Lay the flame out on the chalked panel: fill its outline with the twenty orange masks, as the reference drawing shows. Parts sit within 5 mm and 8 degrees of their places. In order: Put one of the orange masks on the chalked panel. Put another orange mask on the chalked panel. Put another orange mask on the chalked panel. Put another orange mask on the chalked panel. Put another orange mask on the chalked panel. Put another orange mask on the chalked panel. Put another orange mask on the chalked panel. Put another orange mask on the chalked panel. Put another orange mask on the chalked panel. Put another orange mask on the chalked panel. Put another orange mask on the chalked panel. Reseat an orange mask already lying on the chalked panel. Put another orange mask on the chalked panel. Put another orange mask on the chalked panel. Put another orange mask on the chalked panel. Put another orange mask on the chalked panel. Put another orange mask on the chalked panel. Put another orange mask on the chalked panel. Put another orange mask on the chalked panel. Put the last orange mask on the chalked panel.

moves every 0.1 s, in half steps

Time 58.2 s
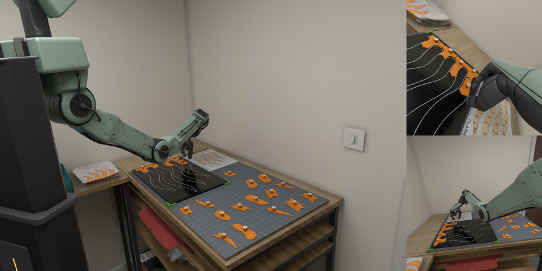C517 R469641611501600504439498579014t520533649i521579650m508552589r487549579e443601518

R590500427503532495500
R594500426503532495500
R593500425503534495500
R591500425501534494500
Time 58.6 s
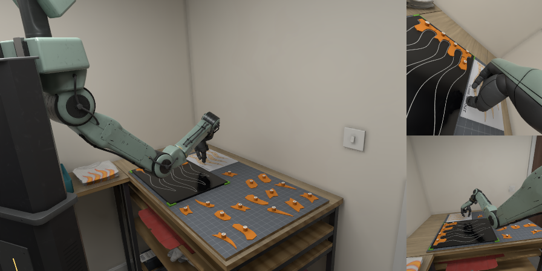C517 R490641595506600506461496592014t520533649i521579650m508552589r487549579e447609505

R591502425500534492500
R592502427500534492500
R594500426500534492500
R594500426501532494500
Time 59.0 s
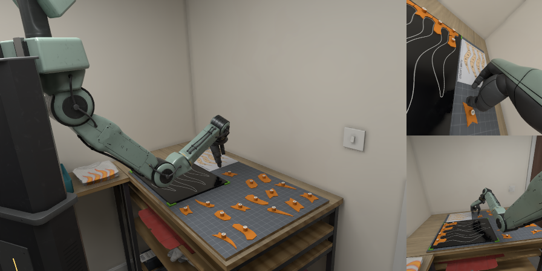C517 R511641578512599505486497599014t520533649i521579650m508552589r487549579e450614495

R592500427500532492500
R592500427498534492500
R592500427498534492500
R594500426498534492500
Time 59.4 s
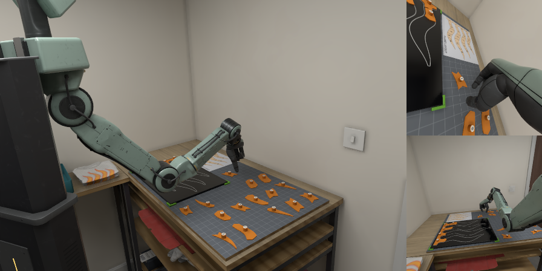C517 R532641561518598501511497599014t520533649i521579650m508552589r487549579e454614488

R594500428498534492500
R592500429498534492500
R592498429496534491500
R592500429496534491500
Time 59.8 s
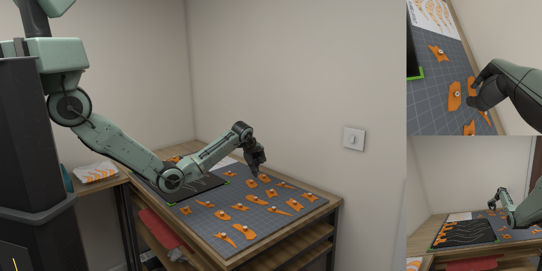C517 R553641545522597494537498593014t520533649i521579650m508552589r487549579e460612483

R592500429496534493500
R594500428496534493500
R594500428496534493500
R594500428494532493500
